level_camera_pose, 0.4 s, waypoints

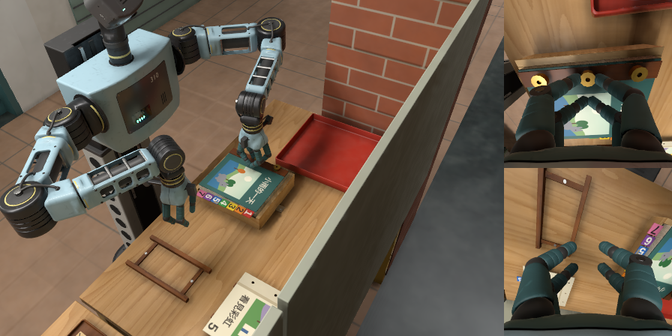R -224 895 714, 0 100 0, 25 0 97, 30, tips 19 -23 131, 19 23 131, -19 23 131, -19 -24 131. L -36 955 967, -1 100 0, 78 0 -63, 15, tips 18 15 130, 19 -16 131, -19 -6 128, -19 6 128. Base. Camera 1048, -3 71 70, 100 5 0
R444724429500600500525500597030t500500500i500500500m500500500r500500500 L491739492499600500578500437015t500500500i500500500m500500500r500500500 B500500500

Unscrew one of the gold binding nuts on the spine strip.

Rr500500499 L495739491500600500593500537000t500490496i500516493m500506497r500493496
